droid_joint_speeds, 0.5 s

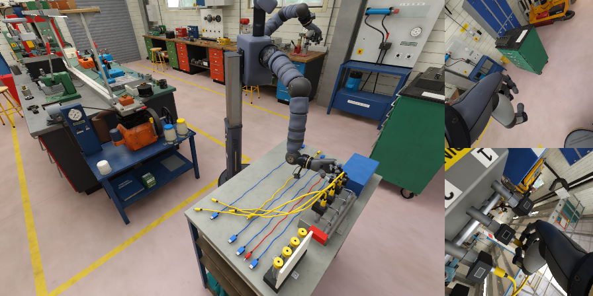R joints -30 84 -64 69 -41 -84 103, 135 -846 192, 3 -100 5, 100 4 1, 0, tips 17 36 106, 18 66 107, 6 33 86, -10 42 56, -22 42 51. L joints 122 17 -81 113 88 -99 95, 410 -22 546, 0 0 -100, -100 0 0, 13, tips 17 -27 106, 17 -67 107, 6 -43 74, -10 -40 66, -21 -39 60. Torso joints 895. Base. Camera -421 -1331 807, 13 80 -59, 98 -19 -4

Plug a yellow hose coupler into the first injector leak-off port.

[0.00, 0.00, 0.00, 0.00, 0.00, 0.00, 0.00, 0.87, 0.001, -0.009, -0.003, 0.000, -0.003, 0.002, 0.002, 0.018, -0.019, 0.000, -0.003, 0.010, 0.000, -0.004, 0.012, 0.00, 0.00, 0.00, 0.00, 0.00, 0.00, 0.00, 0.86, 0.000, 0.000, 0.000, 0.000, 0.000, 0.000, 0.000, 0.000, 0.000, 0.000, 0.000, 0.000, 0.000, 0.000, 0.000, 0.000, 0.000, 0.000, 0.000]
